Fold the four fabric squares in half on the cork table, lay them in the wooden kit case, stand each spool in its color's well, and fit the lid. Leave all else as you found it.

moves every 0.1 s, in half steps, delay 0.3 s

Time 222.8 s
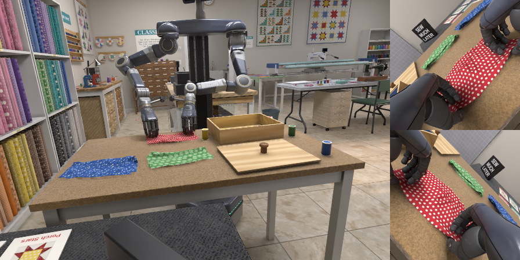C516 R442587535503600494541493409015t515533623i521563625m504564625r488561622l473563609e392499618 L484587541499600493510507599018t516469625i521436625m504436625r487439621l472437609e566534585

Rt500506499i500497499m500498500r500497500l500497500 L503500503t500494498i500503499m500501499r500504500l500504500
R501498502t500507498i500496499m500497499 Lt500493498i500504499m500502499
R502498499t500506498i500497499r500498500 L502498499t500494498
R503498497i500497500m500498500l500499500
R503498497m500499500r500499500l500499500 L503498497i500501500m500501500
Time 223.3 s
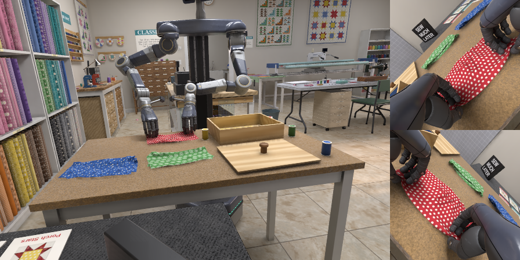C516 R442587535503600494541493409010t516537623i521562625m504562625r488559622l473561609e392499618 L484587541499600493510507599010t515463623i521439625m504438625r487441621l472440609e566534585

R503498497t499492503i500503501m500501501r500499500 L503498497
R503500497t499496503i500498501m500496501r500495500l500495500 L502498496
R502500499m500496501r500495500l500495500 Lt500499500i500501499m500501500r500501500l500501500
R500498500t500503501i500495500m500495500r500495500l500494500
Rt500505500i500494500m500494500r500495500l500494500 Li500501500
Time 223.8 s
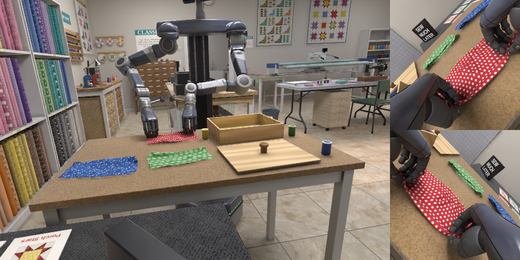C516 R443587534503600494541493409006t515538623i521560625m504560625r488557622l473559609e392500617 L485587540499600493510507599001t515458621i521442624m504440624r487443621l472441609e566534585

Rt500506500i500495500m500494500r500495500l500495500 L501498502
R501498502t500507500i500494500m500494500r500496500
Rt500507499i500493498m500494499 Lt500499500
Ri500496499m500498499 Lm500501500r500501500
R501500502t500512497i499492498m500495498 L501498502i500502500
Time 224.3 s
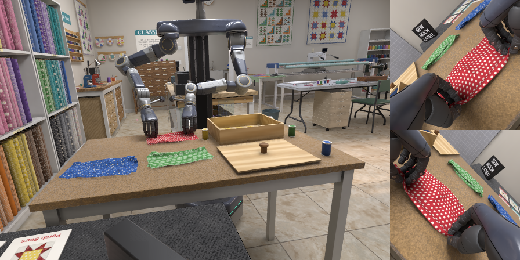C516 R443586533503600494541493409000t515539625i521553626m504552626r487549622l472550610e392499617 L484587540499600493510507599001t515457621i521443624m504441624r487444621l472442609e566534584

Rt501517495i499490497m501494498 Lt500498500l501501500
Lm500501500
Ri499490496m501494497 Lt501497499i500502499r500501500l500502500
R501494502t501517494 L501494502i500503499m500501500
R503486500 L502484499m500501500r500501500
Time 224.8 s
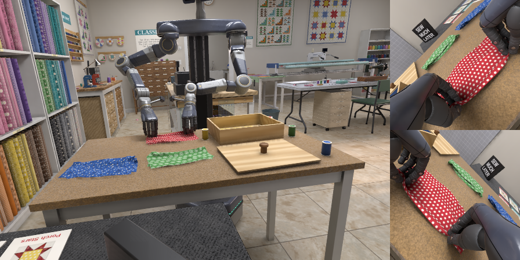C516 R443586533503600494541493409000t515540626i521552626m504550627r487547622l472549609e392499617 L484587540499600493510507599000t515457622i521443625m504442624r488445621l472442609e566534584

R504476499 L503476497t500497499e501490489
R504470499 L503472497
R504468499 L502470499
R504468499 L502468499
R504470499 L500470497
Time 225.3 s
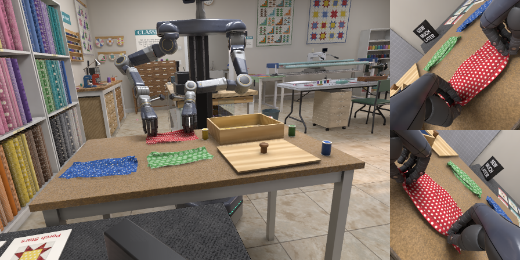C516 R443583533503600494541493409000t516541626i521553626m504549626r487547622l472549609e392498617 L485583539499600493510507599000t516457622i521443625m504443624r488446621l472444609e566533583

R503474500 L502474499
R503482500 L501482502
L501492502
hold
hold
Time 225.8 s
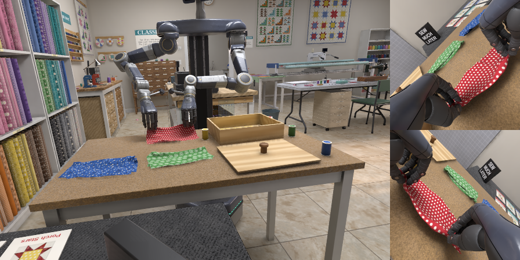C516 R443576532503600494541493409000t516541626i521553626m504549626r487547622l472549609e390493617 L484576538499600493510507599000t516457622i521443625m504443624r488446621l472444609e566531581

R501488502 L501488502
R501476502 L501478502
R501470504 L503470503
R501468504 L503468503
R503466503 L503466503e498488486
R504466505 L502466506
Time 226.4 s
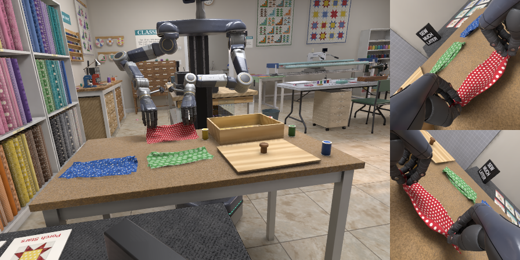C516 R443573532503600494541493409000t516541626i521553626m504549626r487547622l472549609e390491617 L484573538499600493510507599000t516457622i521443625m504443624r488446621l472444609e566531581

R505464506501500502500 L505464506502500499500
R505462506e495468497 L505462506
R505462506e494466500 L504464507
R505464509e499470498 L505464509
R506464510 L506464510
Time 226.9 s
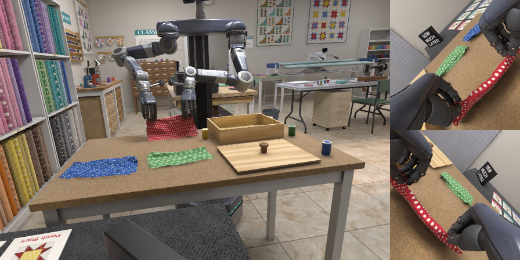C516 R444564533502600494541494409000t516541626i521553626m504549626r487547622l472549609e389485618 L485564539499600493510507599000t516457622i521443625m504443624r488446621l472444609e566528578

R509466511 L508466509
R509468511501500502500 L509468511503500500500
R510470512 L510470512
R521470516503500500500 L520470517
R533470524 L533470524502500499500e520498499
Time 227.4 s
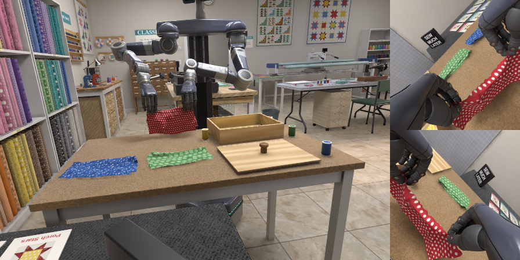C516 R445554534502600494541494409000t516541626i521553626m504549626r487547622l472549609e388477619 L486555541499600494510506599000t516457622i521443625m504443624r488446621l472444609e565526576

R550472531503500500500 L550472531503500500500e534502506
R564472538 L562474536503500500500
R576474540503500503500 L575476542504500499500
R583478542 L582478544
R583482540504500502500 L583484540504500499500e558518535
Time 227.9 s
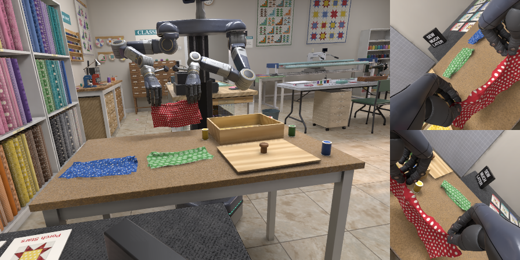C516 R452547540502600497541497409000t516541626i521553626m504549626r487547622l472549609e388475619 L493546546499600496510504599000t516457622i521443625m504443624r488446621l472444609e569526576

R584488537 L582488535e559516539
R581494531 L578494531503500497500e557516546
R576496525501500502500 L574498526504500499500e557514552
R573498522504500502500e555552380 L573500525e558512556
R572500520e569546384 L572500523
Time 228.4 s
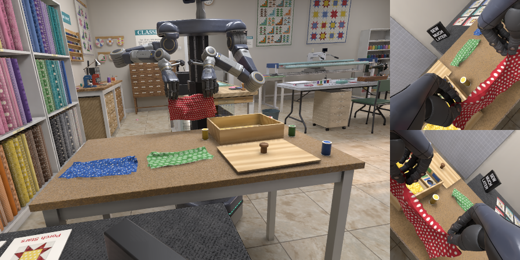C516 R474541550500600499541499409000t516541626i521553626m504549626r487547622l472549609e390490605 L515541556499600499510501599000t516457622i521443625m504443624r488446621l472444609e584531585

R572502520501500502500 L572500520503500497500
R571502521501500502500 L571502519
R568502518 L568502518503500500500
R567504517501498502500 L568502518503500500500
R567504517e593524442 L565504518e559474573
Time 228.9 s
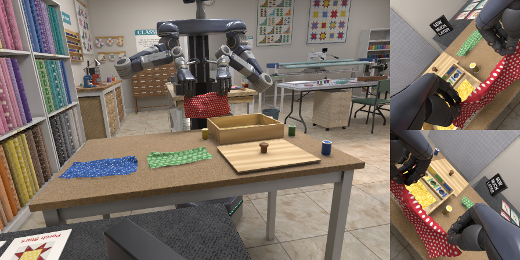C516 R494541555500600502541502409000t516541626i521553626m504549626r487547622l472549609e406504574 L534541562500600501510499599000t516457622i521443625m504443624r488446621l472444609e600534601

R564504517501500502500e591518452 L561506516502500499500
R560506515e582516464 L560506515
R556506513 L557506512503500500500
R550506513503500500500 L552506511
R547506512 L547506512502498499500
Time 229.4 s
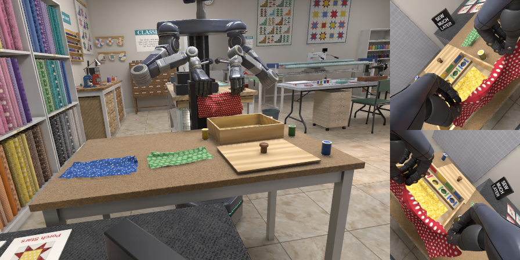C516 R512542559498600503541504409000t516541626i521553626m504549626r487547622l472549609e431513557 L552542566500600503511497599000t516457622i521443625m504443624r488446621l472444609e616529622

R542508509 L543506511
R538506507 L538506507
R522504505 L522504505
hold
hold
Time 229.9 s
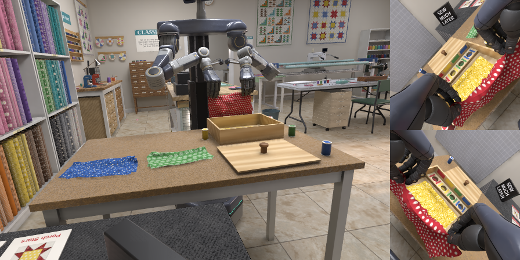C516 R526544562497600505540505409000t516541626i521553626m504549626r487547622l472549609e449517552 L566544569500600505510495599000t516457622i521443625m504443624r488446621l472444609e623520642

hold
R497498503
hold
L497500503
L496500501
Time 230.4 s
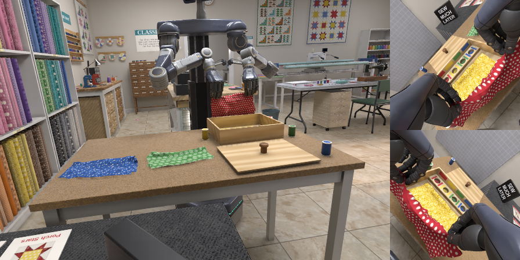C516 R529545562498600505541505409000t516541626i521553626m504549626r487547622l472549609e452517552 L569545570501600505510495599000t516457622i521443625m504443624r488446621l472444609e624518646

hold
hold
hold
hold
hold
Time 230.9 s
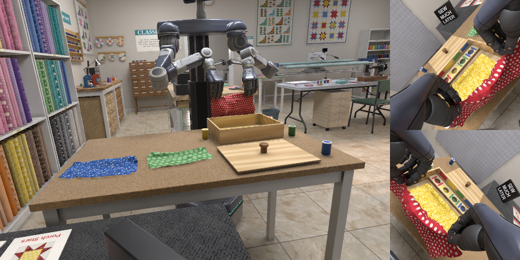C516 R529545563498600505541505409000t516541626i521553626m504549626r487547622l472549609e452517552 L569545570500600505510495599000t516457622i521443625m504443624r488446621l472444609e624518646

R498506501 L500506503
R500514500501500502500e494498500 L500514503503500500500
R500518500e494498500 L500518500
R500520497 L500520497
R500522497 L502520496
R500520494503500500500 L500520494
R502520490 L499520490502500499500
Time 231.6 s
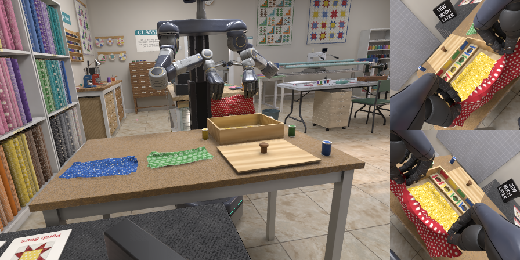C516 R529547562497600505541506409000t516541626i521553626m504549626r487547622l472549609e451517552 L569548569500600506510494599000t516457622i521443625m504443624r488446621l472444609e623518647

R503520485 L501520486503500500500
R502518475503500500500 L503518476503500500500
R503518466 L504518468503500500500
R505518462501500502500 L503518461503500500500
R505520459501500502500e492490494 L505518456502500499500
